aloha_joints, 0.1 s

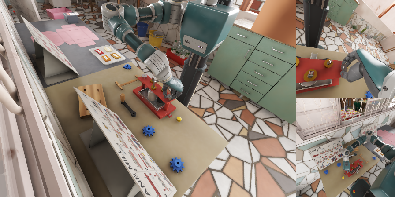R joints 88 23 -101 106 -60 63 110, 344 79 121, 0 -2 -100, -79 61 -1, 21, tips 14 28 124, 23 64 125, 6 63 126, -10 41 58, -21 40 52. Torso joints 716. Base. Camera 821 295 592, -58 -41 -71, -67 74 11
[1.537, 0.398, -1.767, 1.854, -1.055, 1.102, 1.925, 0.21, 0.014, 0.028, 0.124, 0.023, 0.064, 0.125, 0.006, 0.063, 0.126, -0.010, 0.041, 0.058, -0.021, 0.040, 0.052, 0.716, 0.000, 0.000, 0.000]

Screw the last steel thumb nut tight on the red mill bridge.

[1.661, 0.502, -1.909, 2.037, -1.215, 0.731, 2.441, 0.06, 0.018, 0.047, 0.119, 0.023, 0.056, 0.122, 0.006, 0.053, 0.121, -0.011, 0.042, 0.056, -0.021, 0.041, 0.052, 0.711, 0.000, 0.000, 0.000]
